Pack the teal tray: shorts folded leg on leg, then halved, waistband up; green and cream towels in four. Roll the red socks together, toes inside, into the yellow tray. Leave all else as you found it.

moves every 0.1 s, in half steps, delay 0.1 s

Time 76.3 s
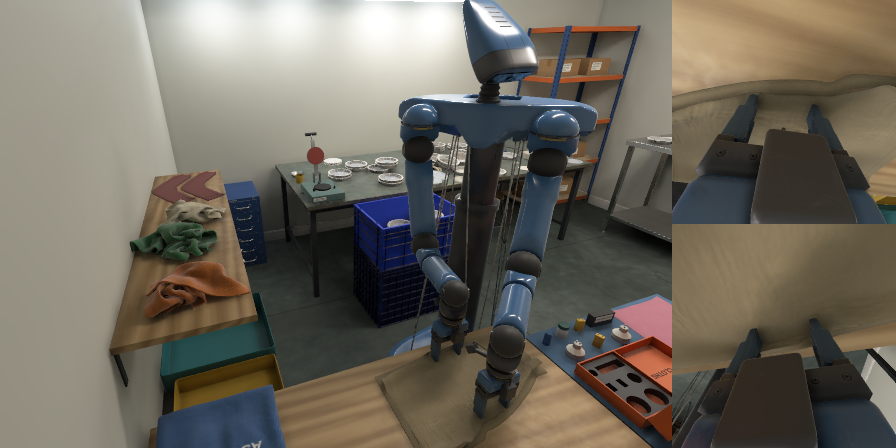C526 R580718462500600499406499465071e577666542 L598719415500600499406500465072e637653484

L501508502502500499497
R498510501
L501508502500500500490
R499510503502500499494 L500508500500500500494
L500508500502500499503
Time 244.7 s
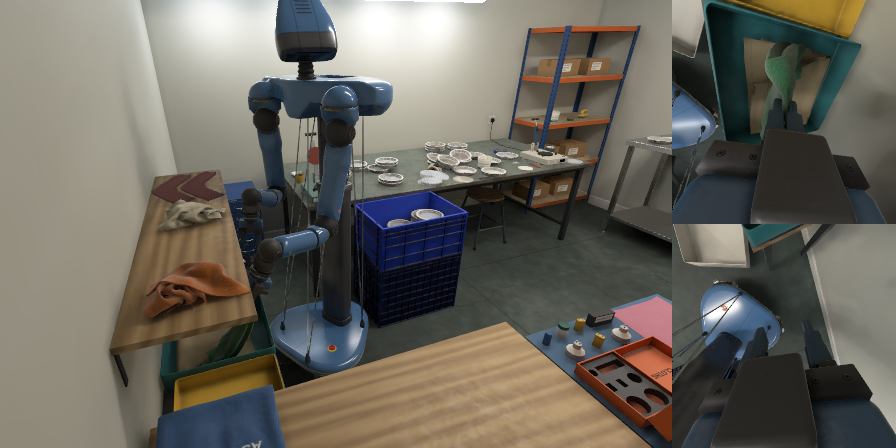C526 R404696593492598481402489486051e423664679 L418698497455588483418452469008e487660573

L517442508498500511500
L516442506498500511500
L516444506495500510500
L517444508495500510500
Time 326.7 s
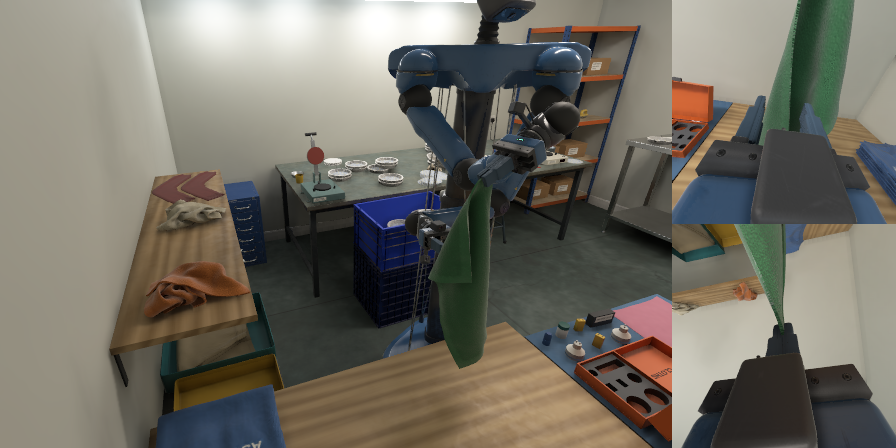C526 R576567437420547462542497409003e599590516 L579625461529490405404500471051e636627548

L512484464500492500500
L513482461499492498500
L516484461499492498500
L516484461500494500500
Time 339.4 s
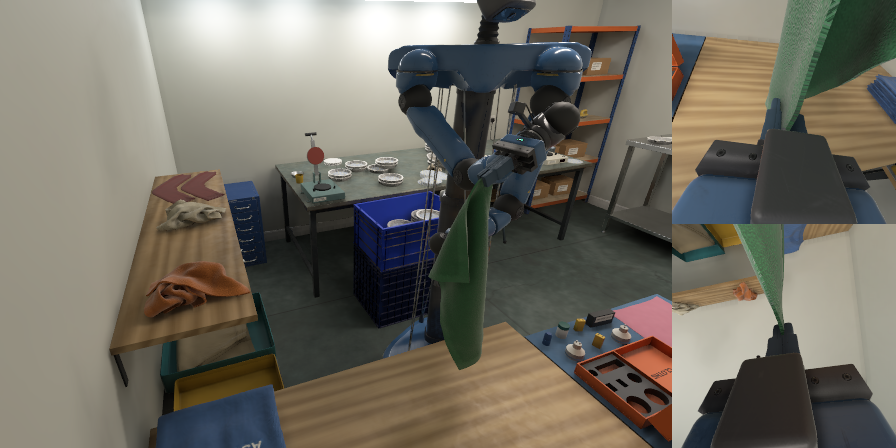C526 R576567437420547462541497409003e599590516 L586666455508534406400500492012e650632549

L500508512504502500500
L499504506
L499500503501500502500
hold
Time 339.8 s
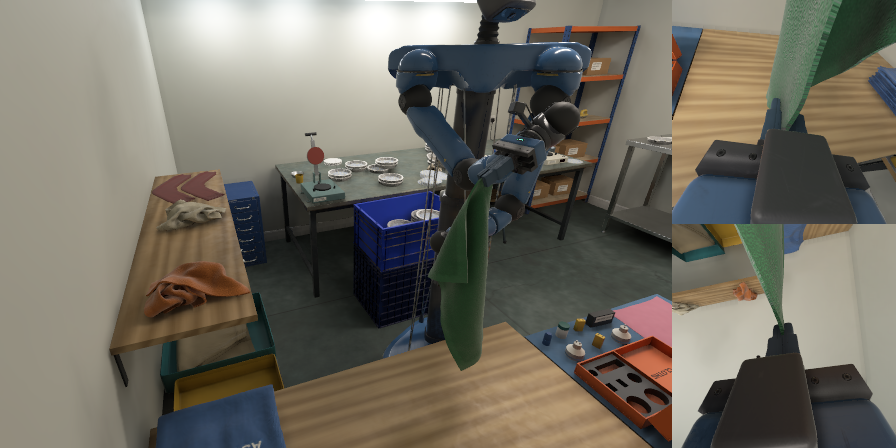C526 R576567437420547462542497409003e599590516 L586667457507537407400500493012e651633551

hold
hold
hold
hold
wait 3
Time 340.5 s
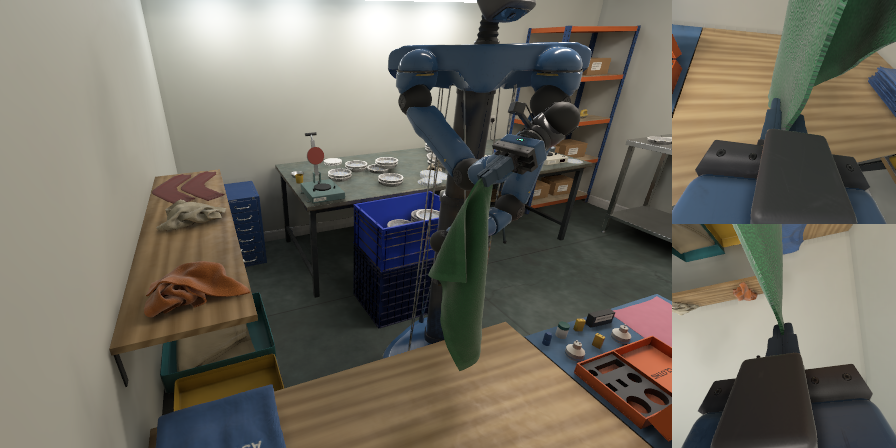C526 R576567437420547462542497409003e599590516 L586667457507537408400500493012e651633551

hold
hold
L500500500500500500494
L500500500500500500494
L500498500500500500494
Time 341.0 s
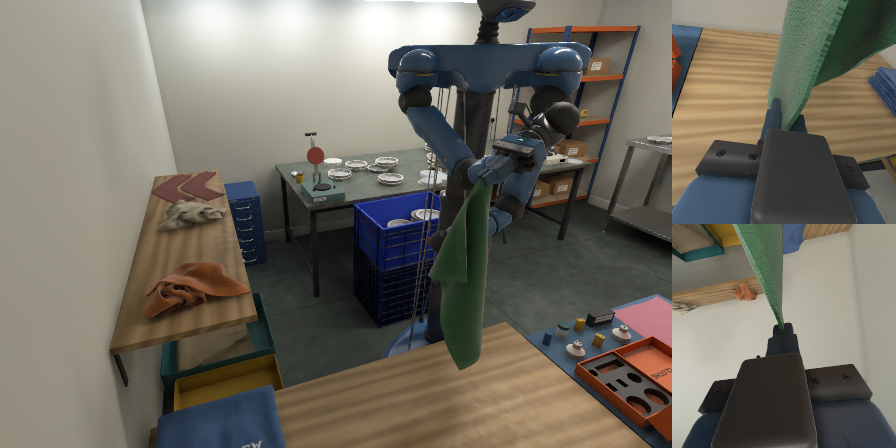C526 R576567437420547462542497409003e599590516 L586667457507537408400500493012e651633551

hold
hold
hold
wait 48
R497502502496500498500 L510496494501504494500
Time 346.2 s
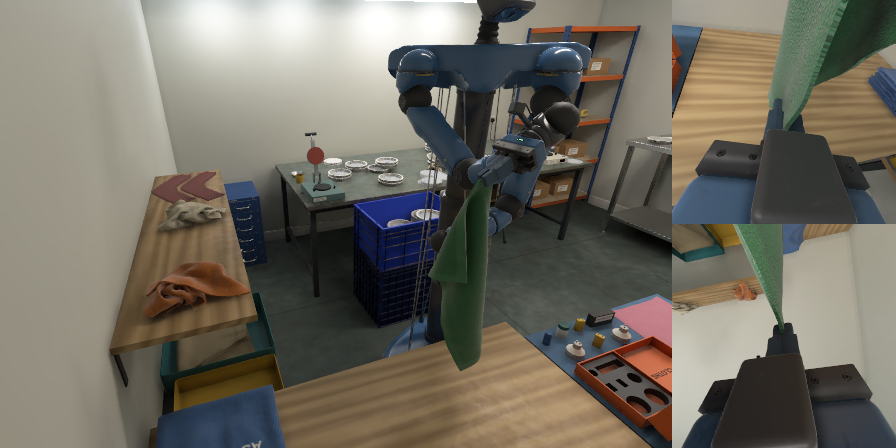C526 R576567437420547462541497409003e599590516 L586667457507538408400500493007e651633551

R492504505491500494500 L519492485502510489500
R489508509488498489500 L528488477504516483500
R486512511485498488500 L534484471503520479500
R484514512484498486500 L535482470505520478500
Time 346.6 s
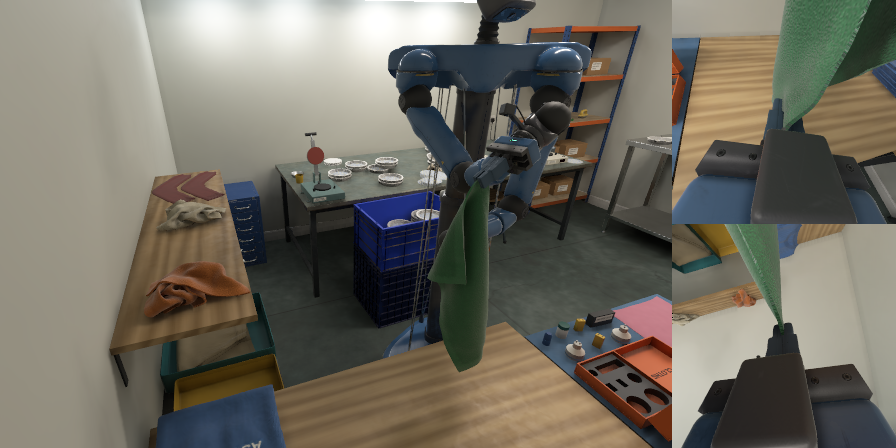C526 R574569438424549458542488410003e598593517 L591665453502539408400510502007e655634551

R484516512484498486500 L537482472505520478500
R485514514481498486500 L535480473505522478500
R485514514481500486500 L533480474504522476500
R485516514481500486500 L534480476504522476500
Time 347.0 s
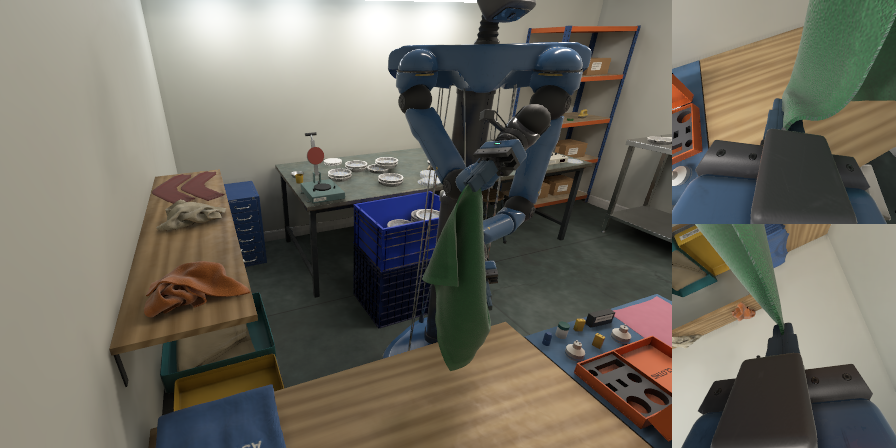C526 R571572441430551450541472413003e594600521 L599661447494543410405526519007e661635553

R485518514483498485500 L533482477504522476500
R485518517485500484500 L530480476502522477500
R486518519486504483500 L529478479502520477500
R484520520488504481500 L530478481501520476500
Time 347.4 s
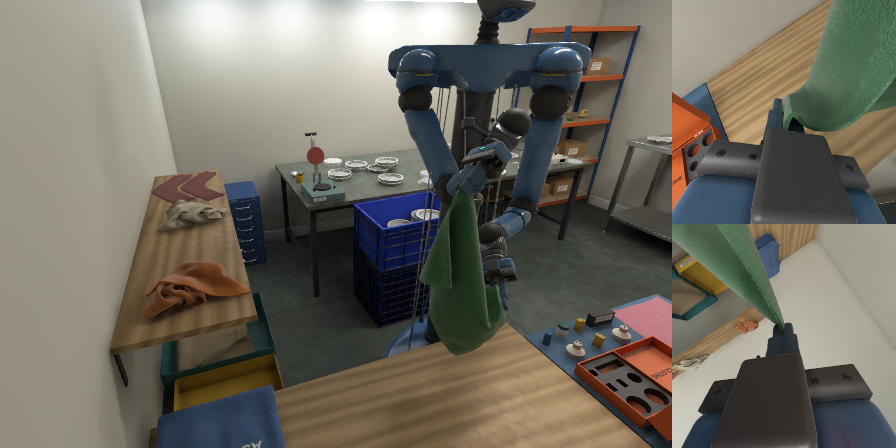C526 R568576444436553444536457418003e590606525 L606657441487547413415541535007e665636554

R485522521490504480500 L530480481501520476500
R485522521490506480500 L528480480501522476500
R485522521490506480500 L526478481501522476500
R486522523490506480500 L527478483501520476500
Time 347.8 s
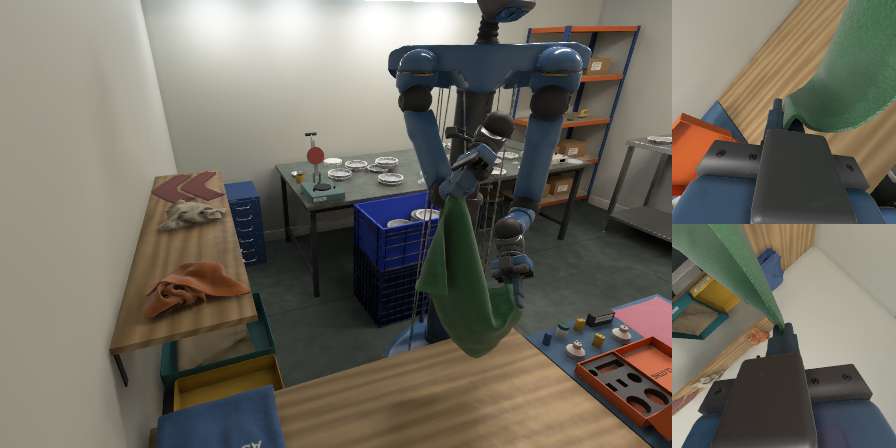C526 R564581449442557442526445420003e586611529 L612652437482551416431554548007e666636553

R485524524490506480500 L527478483501520476500
R485526524488506481500 L525476484501522476500
R488526522488506481500 L525476484501522476500
R488528522490504480500 L525478484501520476500
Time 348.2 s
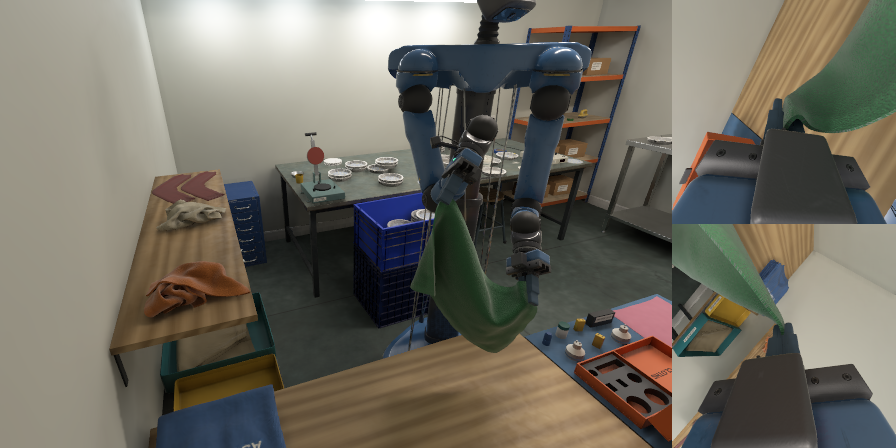C526 R561587454449560439514436425003e581616534 L618647433479556420450565558007e666635550

R488530522489504479500 L528478484501520476500
R489532519489506479500 L528474484502522477500
R489532519490506480500 L526476485502522477500
R490536518494506483500 L525476484500522478500
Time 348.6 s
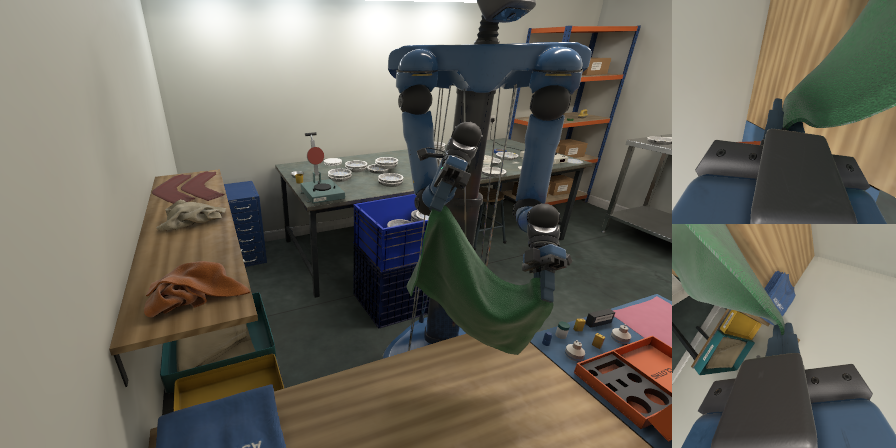C526 R558594458456563436501429430003e577622540 L624642430476561424473570566007e665634545

R490540518498506482500 L526474485500522478500
R490544518500506481500 L528474484503524479500
R490548518500506481500 L528474484503524479500
R491554515500506481500 L526474485501524480500
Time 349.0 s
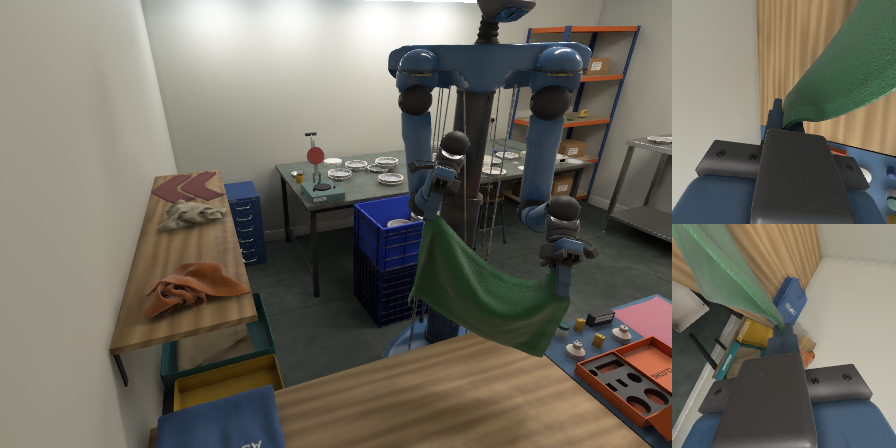C526 R556603462462567436488428431003e573626548 L630637426474566430496572569007e665633538

R493556514500506481500 L525472487503524479500
R494558516500506481500 L526472485503522479500
R493558514501506483500 L527472487501522480500
R495548510500506486500 L521478491502518484500
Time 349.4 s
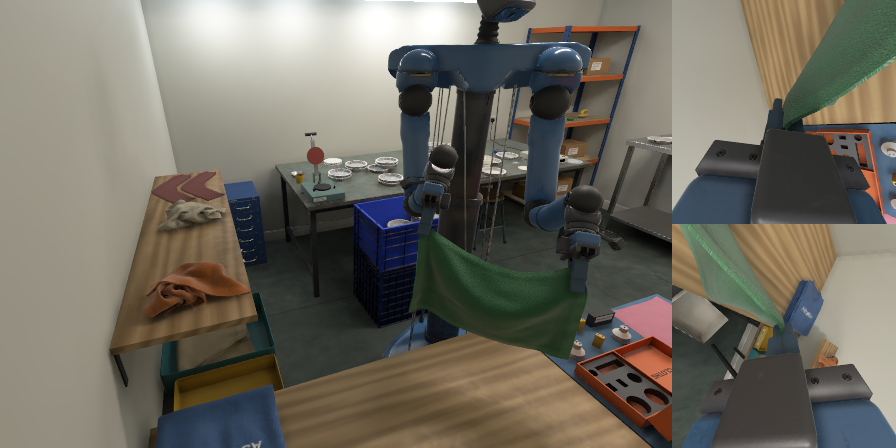C526 R554616465469572438475431432003e570630556 L636631423473572436520569569007e666630529

R497534509501504490500 L515484493501514487500
R499518506 L508492497
R501506502499500498500 L503496498
hold
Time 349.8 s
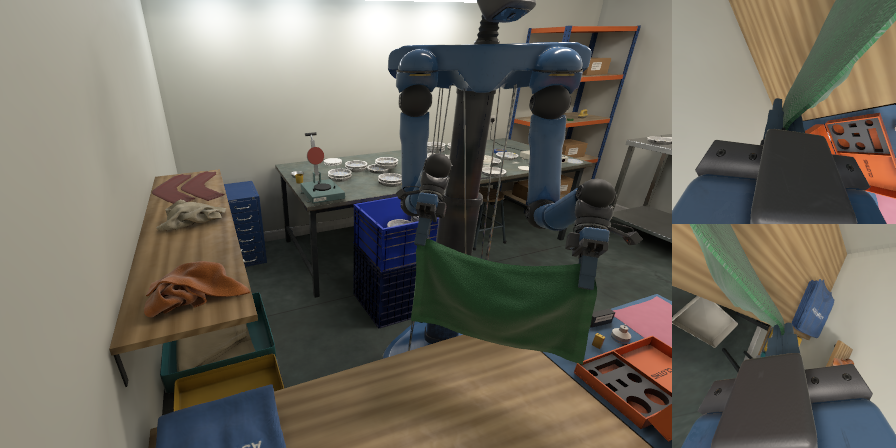C526 R554623466472574439469433432003e569632562 L639628422473574439531567568007e666628524

hold
hold
hold
hold
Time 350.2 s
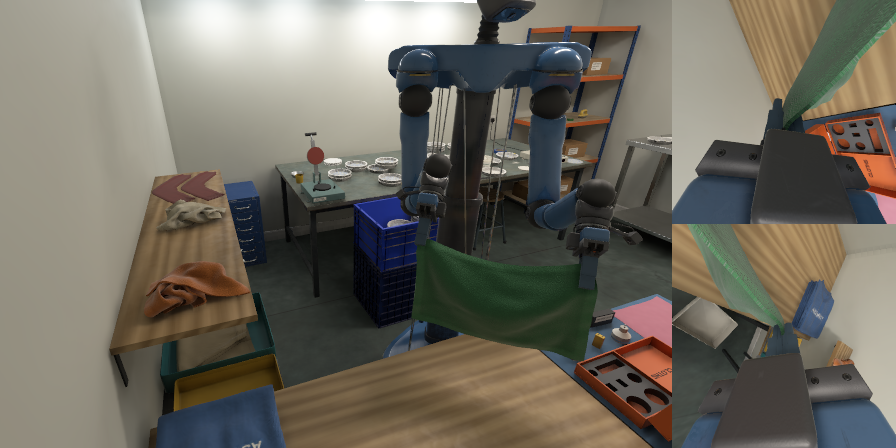C526 R554623466473574439469433433003e569632562 L639628422473574439531567568007e666627524

hold
R498500501 L501502502
R498510501e501510497 L501510502e500512500
R500524500e501526497 L500524500e499526498
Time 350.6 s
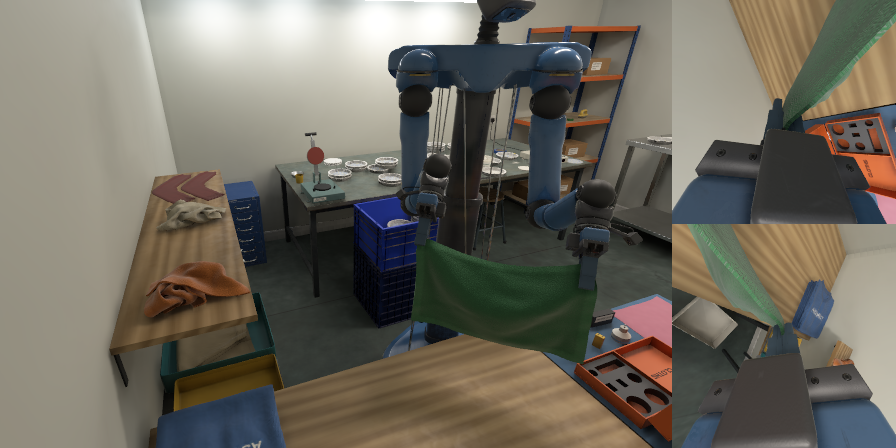C526 R554623466472574439469433433003e569632562 L639629422473574439531567568007e666628524

R500536500e502538499 L500536500e500538500
R500546500e500542504 L500546500e501542502
R500550500e502542506 L500550500e500544504
R500546500e500542504 L500546500e499542503
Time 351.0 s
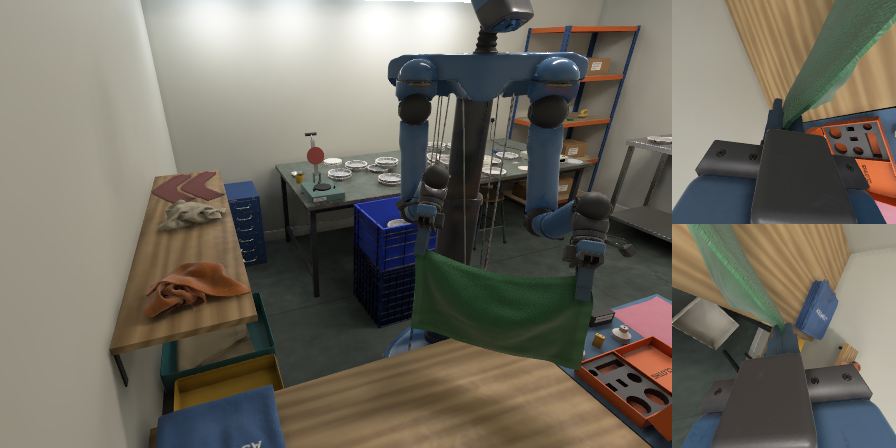C526 R554632466472574439469433433003e569640563 L639638422473574439531567568007e666635525

R501542502e500540500 L499540503e500540500
R501538502e500540500 L499538503e500540500
R501536502e501540497 L500536500e499540498
R500538500e501540497 L500538500e501540497
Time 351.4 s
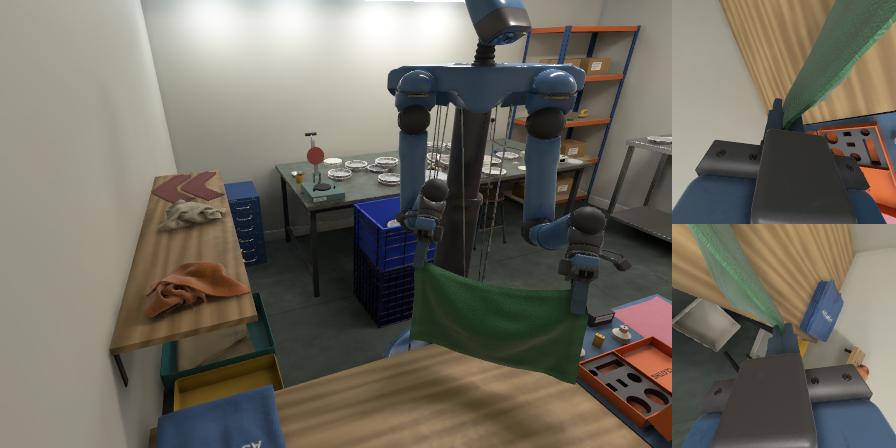C526 R554642466472574439469433433003e569649563 L639647422473574439531567568007e666644525

R500540500e500540500 L500540500e500540500
R498540501e500540500 L500540500e500540500
R498536501e501540497 L500536500e501540497
R500528500e501538490 L501528502e498538494
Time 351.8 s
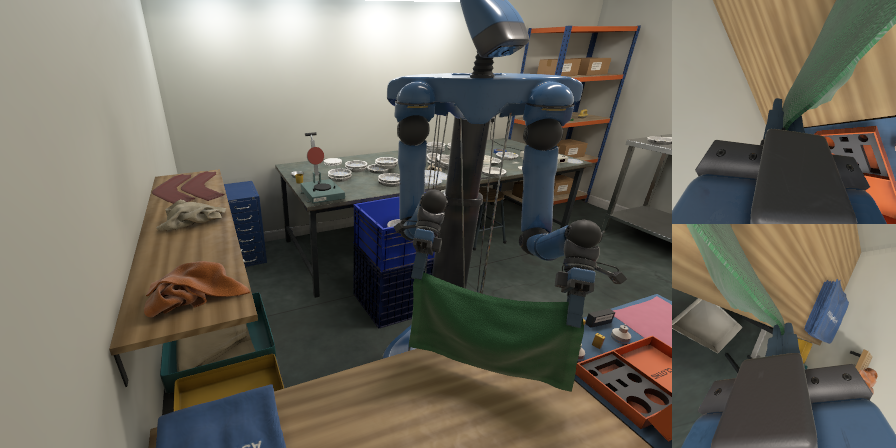C526 R554651466472574439469433433003e569658563 L639656422473574439531567568007e666653525

R501516502e501526490 L501514502e498526494
R501504502e500508496 L500504500
hold
hold
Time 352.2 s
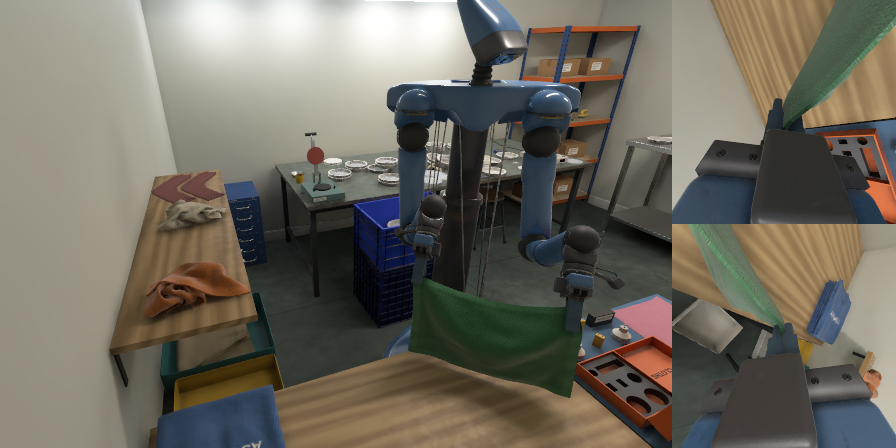C526 R554654466472574439469433433003e569664562 L639659422473574439531567568007e666659524

hold
hold
hold
hold
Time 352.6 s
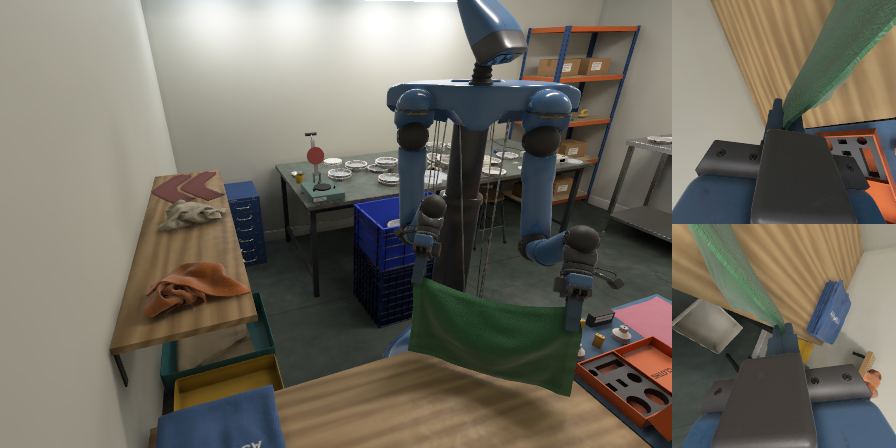C526 R554654467472574439469433433003e569663562 L639659422473574439531567568007e666659524

hold
hold
hold
hold
hold
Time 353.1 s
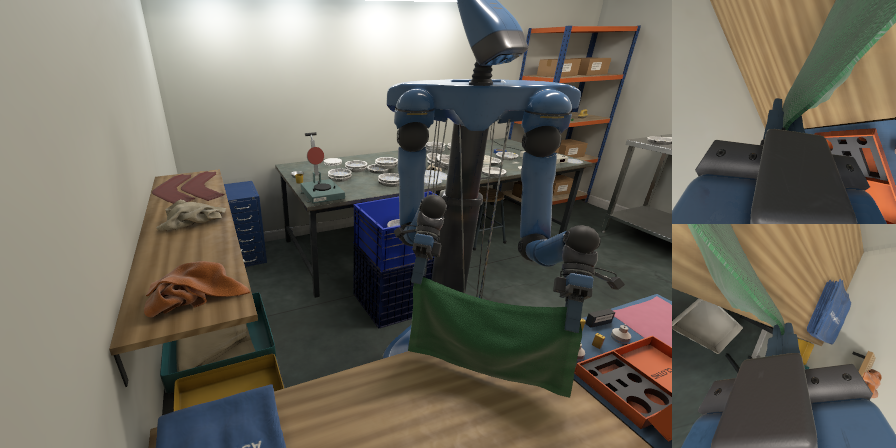C526 R554654467472574439469433433003e569663562 L639659422473574439531567568007e666659524

hold
R496510498 L501508497
R492520495 L500520493
R490530492 L499532487
R488538489 L498538482
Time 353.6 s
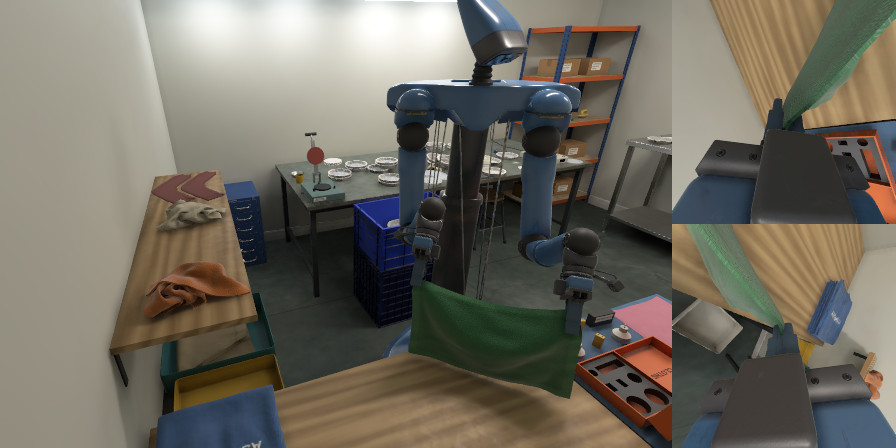C526 R553656466472574439469433433003e568664563 L639661421473574439531567568007e666659525

R485542484 L496542479500502500500
R485540481500502500500 L495540477
R485538476 L493536474498500501500
R483534473 L489534472
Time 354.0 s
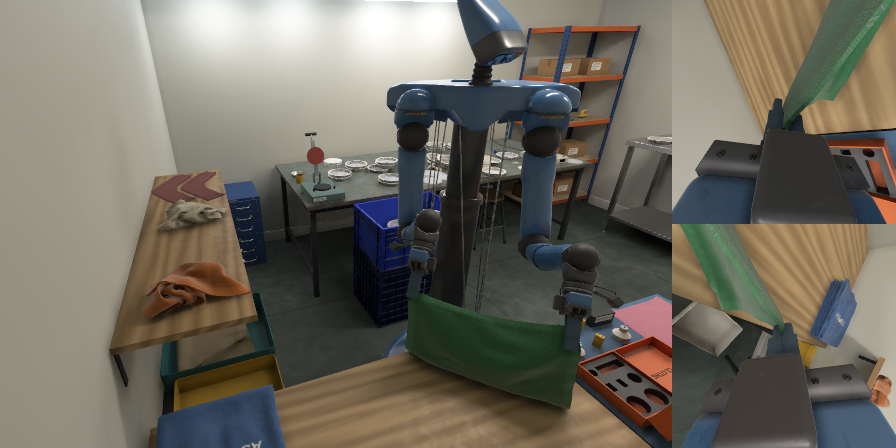C526 R550665462472574439469433433003e568664565 L638670417472574439531567568007e666659524

R483532470 L485532469
R487530468498500501500 L482530469
R487530468 L482530469497500499500
R487530468 L483530470
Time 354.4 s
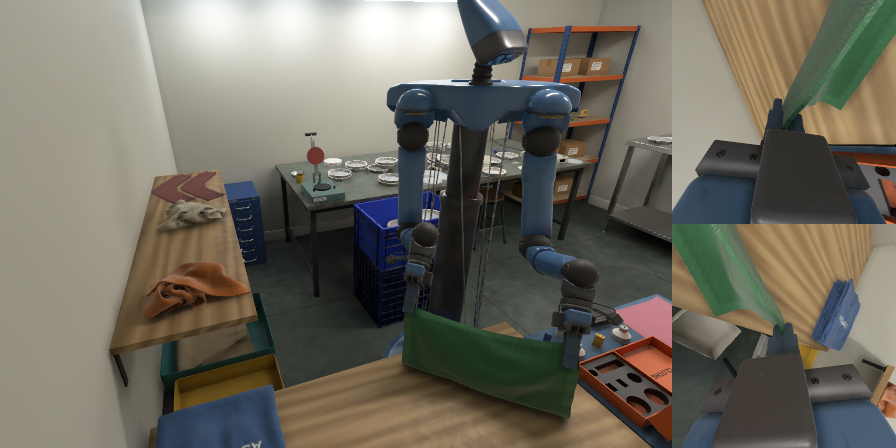C526 R546673456472574439469433433003e567664563 L635678410472574439531567567007e665657521

R487530468497500499500 L485528469498500501500
R487530468 L485530469498500501500
R485530469498500501500 L484530468498500501500
R485530469497500502500 L484530468498500501500
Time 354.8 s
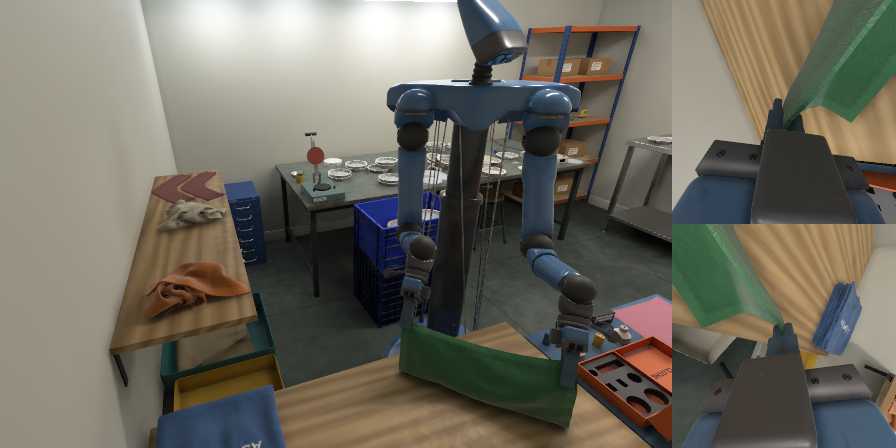C526 R543680448472573438469432434003e566663560 L632685402472573438531568566007e663654516

R484530468 L487530468497500502500
R485530469497500499500 L485530469
R485530469497500499500 L485528469497500499500
R485532469498500501500 L485530469497500499500
